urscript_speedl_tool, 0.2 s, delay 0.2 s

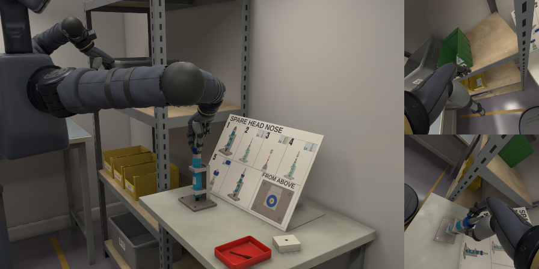R -19 332 1148, 0 100 0, -36 0 93, 26, tips 16 26 124, 24 67 126, 6 66 125, -10 43 55, -22 42 51. L -362 144 1372, 0 100 0, -71 0 -71, 96, tips 15 12 123, 21 -106 124, 4 -106 125, -13 -107 122, -28 -104 102. Base. Camera 532, 0 25 97, 100 1 0

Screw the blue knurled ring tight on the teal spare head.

speedl(in_tool([0.000, 0.000, 0.005, 0.00, 0.02, 1.34]), a=5) # right
rq_move(227) # right
set_thumb([0.000, 0.000, 0.000]) # right
set_index([0.000, 0.000, 0.000]) # right
set_middle([0.000, 0.000, 0.000]) # right
set_ring([0.000, 0.000, 0.000]) # right
set_little([0.000, 0.000, 0.000]) # right
speedl(in_tool([0.000, 0.000, 0.000, 0.00, 0.00, 0.00]), a=5) # left
rq_move(0) # left
set_thumb([0.000, 0.000, 0.000]) # left
set_index([0.000, 0.000, 0.000]) # left
set_middle([0.000, 0.000, 0.000]) # left
set_ring([0.000, 0.000, 0.000]) # left
set_little([0.000, 0.000, 0.000]) # left
set_base([0.000, 0.000, 0.00])
